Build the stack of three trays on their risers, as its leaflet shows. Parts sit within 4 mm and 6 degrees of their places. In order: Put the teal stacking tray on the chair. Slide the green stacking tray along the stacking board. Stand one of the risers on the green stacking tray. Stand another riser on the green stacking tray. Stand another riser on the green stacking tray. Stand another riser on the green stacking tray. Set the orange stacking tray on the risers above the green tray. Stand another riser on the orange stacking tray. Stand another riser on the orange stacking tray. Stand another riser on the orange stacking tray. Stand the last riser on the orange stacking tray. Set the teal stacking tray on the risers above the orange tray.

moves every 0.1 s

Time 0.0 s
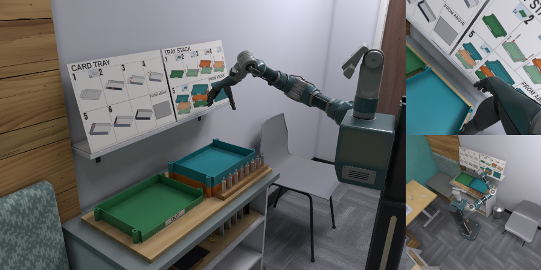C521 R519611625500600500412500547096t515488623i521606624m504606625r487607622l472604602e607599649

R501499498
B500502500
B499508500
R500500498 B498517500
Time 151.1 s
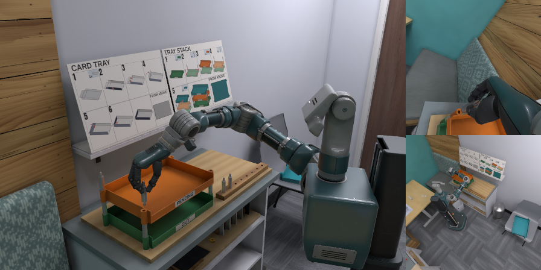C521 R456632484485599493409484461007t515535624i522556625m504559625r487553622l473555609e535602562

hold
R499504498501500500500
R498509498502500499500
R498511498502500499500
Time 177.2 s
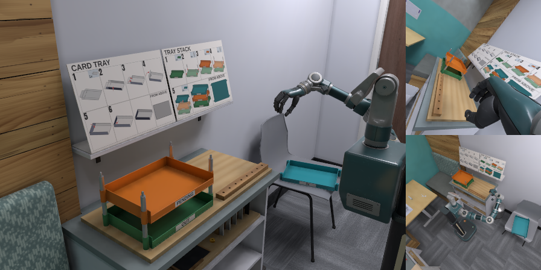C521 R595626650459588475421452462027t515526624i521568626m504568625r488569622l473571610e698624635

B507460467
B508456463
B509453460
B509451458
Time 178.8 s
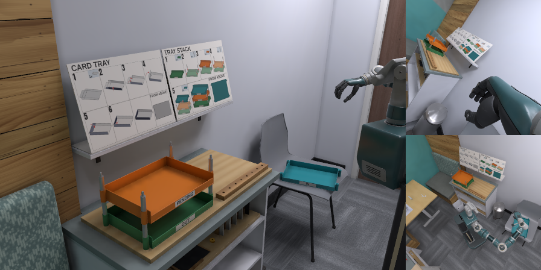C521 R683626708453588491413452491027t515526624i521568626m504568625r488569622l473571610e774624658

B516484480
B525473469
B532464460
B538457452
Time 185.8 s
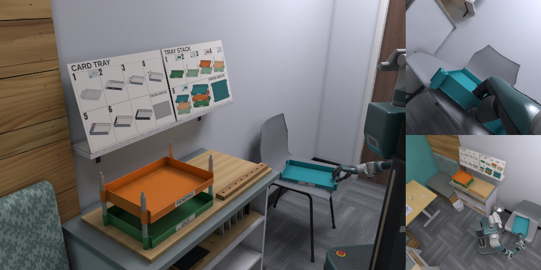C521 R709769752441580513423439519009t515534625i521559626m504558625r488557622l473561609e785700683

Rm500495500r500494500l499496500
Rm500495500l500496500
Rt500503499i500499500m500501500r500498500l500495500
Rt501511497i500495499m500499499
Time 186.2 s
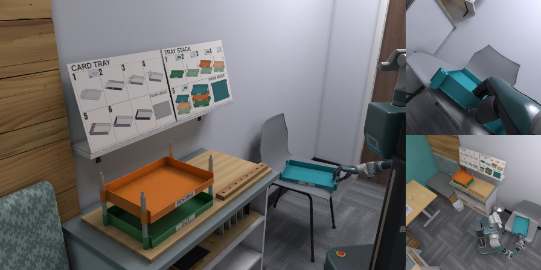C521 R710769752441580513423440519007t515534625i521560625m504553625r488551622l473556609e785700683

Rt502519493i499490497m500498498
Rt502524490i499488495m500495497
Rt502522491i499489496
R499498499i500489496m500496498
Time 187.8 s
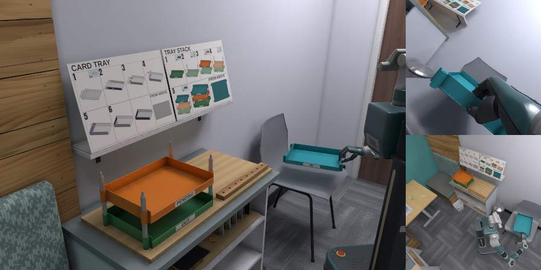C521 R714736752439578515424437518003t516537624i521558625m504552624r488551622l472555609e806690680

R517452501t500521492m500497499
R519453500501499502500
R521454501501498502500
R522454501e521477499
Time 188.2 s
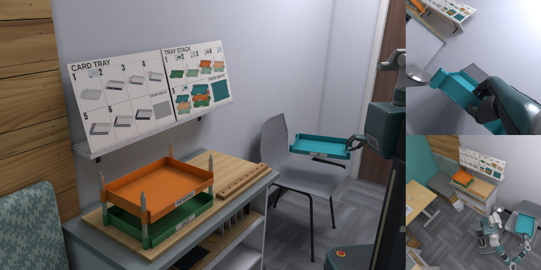C521 R723715752438578513424437516003t516537624i521558625m504551624r488551622l472555609e817679680

R523454501501498503500e520476498
R523453501
R522453501
R522454501501499502500
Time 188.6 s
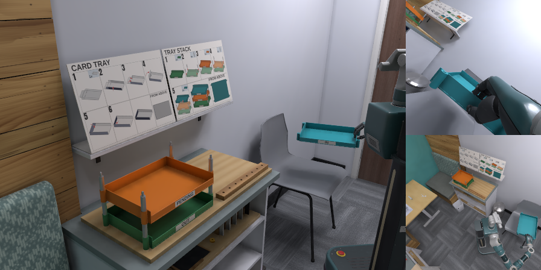C521 R733696753438577512424436515003t516537624i521558625m504551624r488551622l472555609e825669679

R522454501501498502500
R522454501t499522491l502498499e512479497
R522454501501498502500e511479497
R523454501e509481497
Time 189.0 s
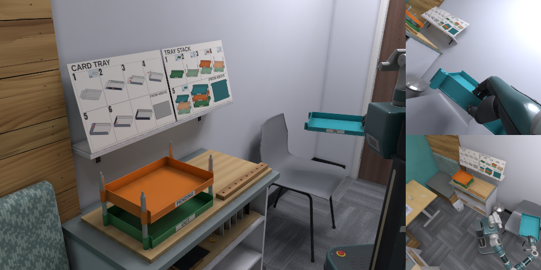C521 R743678754438577511424437513003t516537624i521558625m504551624r488551622l473555609e831659677

R523454501501499503500e508483496
R523454501501499503500
R522454501
R522454501501499502500
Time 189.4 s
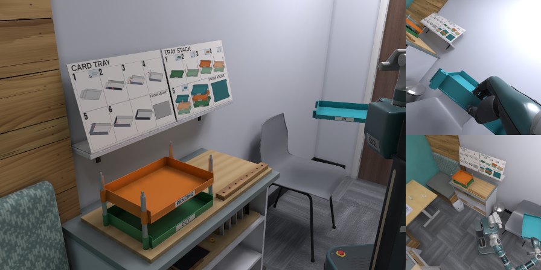C521 R753659754437577510424436512003t515537624i521558625m504551624r488551622l473556609e834651676

R522454501501498502500
R522453501
R522453501501499502500e500487506
R522454501501499502500e500487505
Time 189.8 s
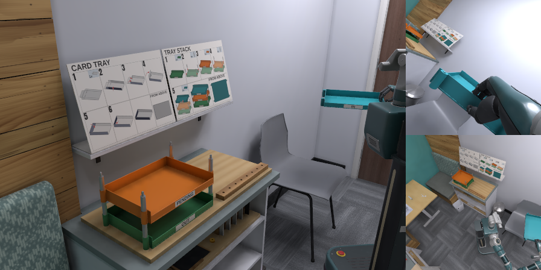C521 R761643755437577509424436510003t516537624i521558625m504551624r488551622l473556609e835646678

R521457501501498503500e498489508
R519461500
R516466500t499521492i499488496m501497498l502498499
R512472500
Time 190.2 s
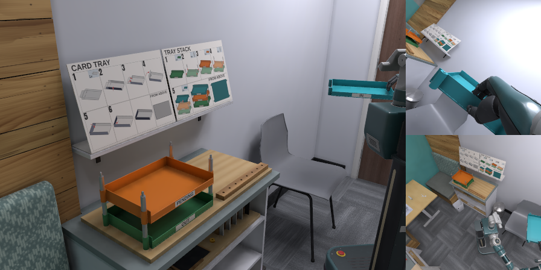C521 R771626755436576508424436509003t515537624i521558625m504551624r488551622l473556609e834641681

R509479500501499502500
R505487499
R502493499
hold
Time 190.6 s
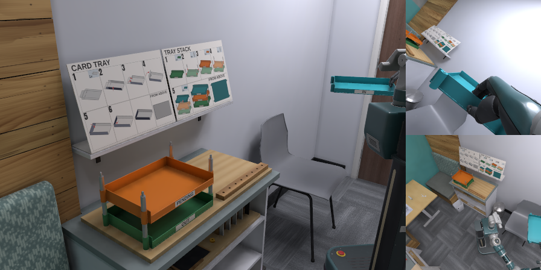C521 R773621756436576508424436508003t515537624i521559625m504552624r488551622l473556609e833640683

Rl501499499
hold
hold
R499498498501500503500
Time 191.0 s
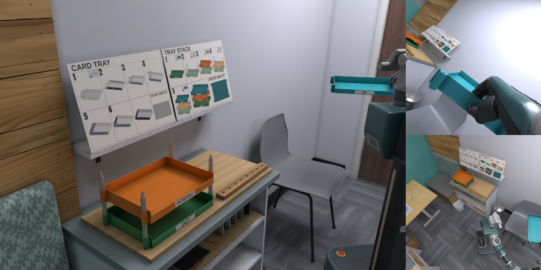C521 R773621756436576508424436508003t515537624i521559625m504552624r488551622l472557609e833640683

R498498498
hold
R499498498
hold
hold
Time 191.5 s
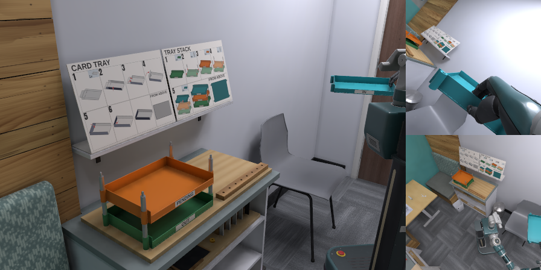C521 R772621755435576508425435508003t515537624i521559625m504552624r488551622l472557609e833640683

B498502503
B491508510
B482517520
B473526531
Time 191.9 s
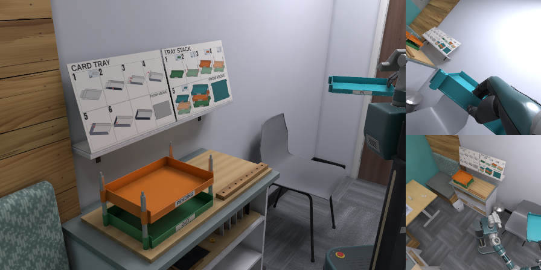C521 R767622754435576506425435507004t515537624i521559625m504552624r488551622l473557608e829640682

B465534540
B458539548
B453542553
B451544556
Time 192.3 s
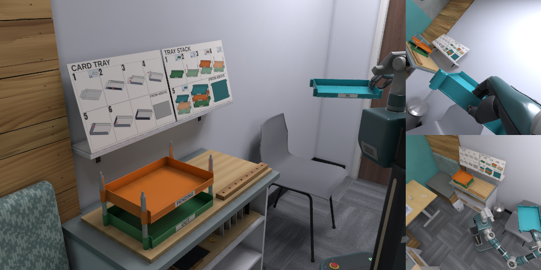C521 R739621742435576499424435498004t515537624i521559625m504552624r488551622l473557608e807640678

B451544556
B452543554
B456540550
B461535544
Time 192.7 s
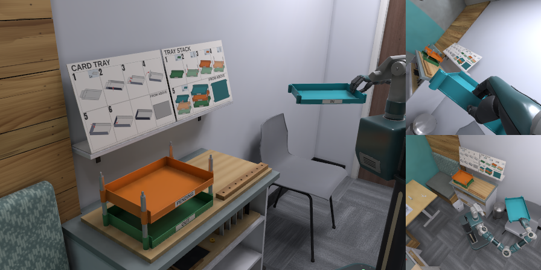C521 R704621721436576488425435486004t515537624i521559625m504552624r488551622l472557608e781640668

B469528536
B477521527
B487513516
B495506507
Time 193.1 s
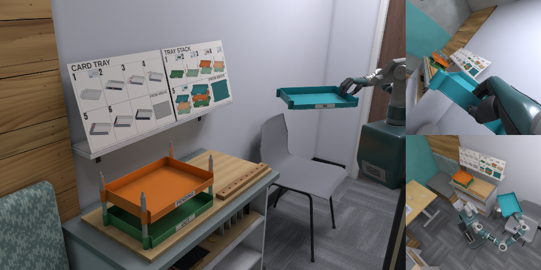C521 R685621705437576482427435478003t515537624i521559625m504552624r488552622l472557609e768640662

B499508507
B497519516
B493533529
B488545539
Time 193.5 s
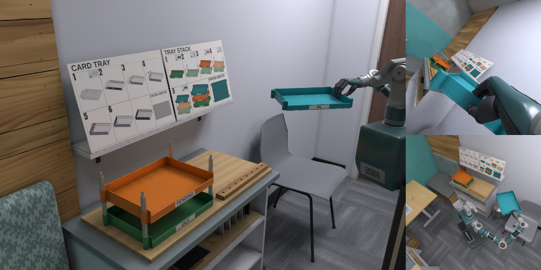C521 R674622701438576479428435476004t515537624i521559625m504552624r488551622l473557608e759640661

Rt500520492i500486495l501499500 B486554547
B484561552
B483564555
B483565556
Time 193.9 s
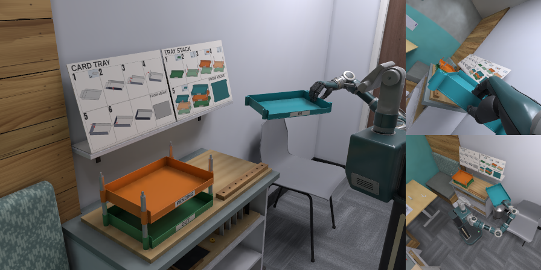C521 R635621679442576471433435465003t515537624i522558625m504552624r488552622l473558609e726640652

B483563556
B485559553
B486553547
B489544539
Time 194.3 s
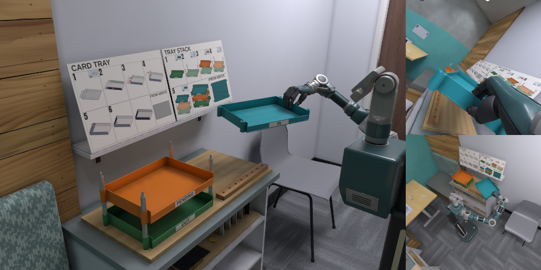C521 R599621651447576462439435455003t515536624i522558625m504552624r488552622l473558609e693640639

B492534529
B495522519
B498510509
B502506507
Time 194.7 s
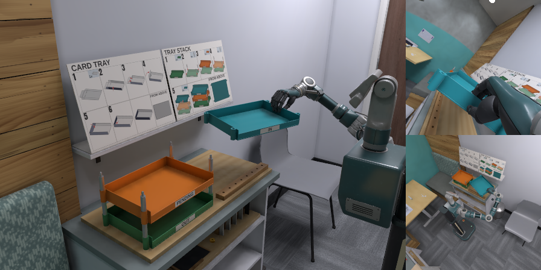C521 R585621637450576459442435451003t515536624i522558625m504552624r488552622l473558609e680640631

B506513513
B511527525
B514541536
B517552545
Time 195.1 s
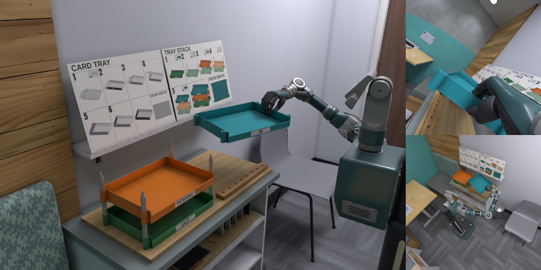C521 R574621632451576457444435449004t515536624i522558625m504552624r488552622l473558609e663640628

B519559552
B521562555
B521564557
B521563556
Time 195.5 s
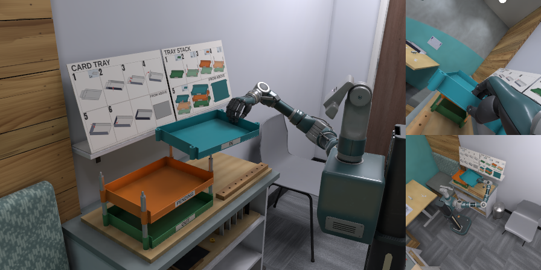C521 R529621600460576449454435440003t515536624i522558625m504552624r488552622l473558609e623640614

B519559554
B518553548
B515545541
B512536532
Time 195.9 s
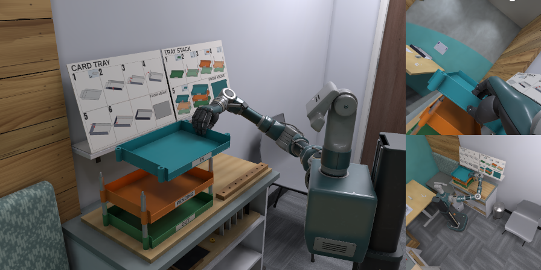C521 R497621568468576444463435434003t515536624i522558625m504552624r488552622l473558609e588640596

Rt501520493l502496499 B508524522
B505512511
hold
hold
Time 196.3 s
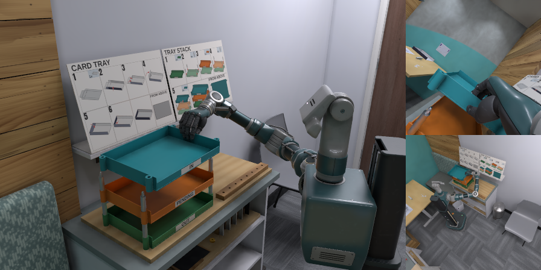C521 R489621558470576442466435432004t516536624i522558625m504552624r488552622l473557609e578640589

hold
hold
hold
hold
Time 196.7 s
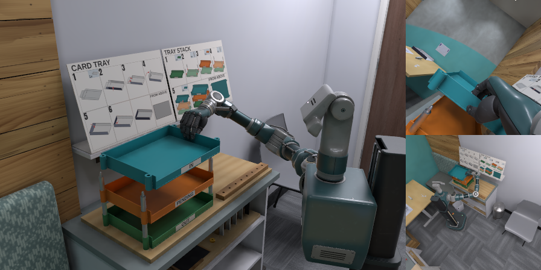C521 R489621558470576442466435432004t516536624i522558625m504552624r488552622l473557609e578640590

hold
hold
R497503506497501502500
R492508512496501502500
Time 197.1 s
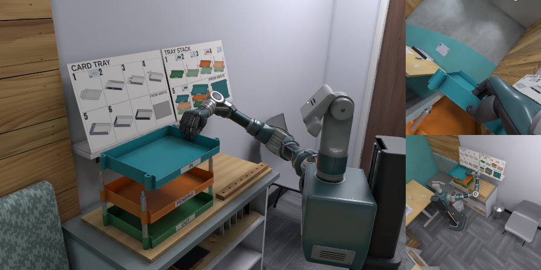C521 R489622559469576442466434433003t516536624i522558625m504552624r488552622l473557609e578640589

R490511515495501501500
R491510513495501501500
R496509508
R500507502497500502500
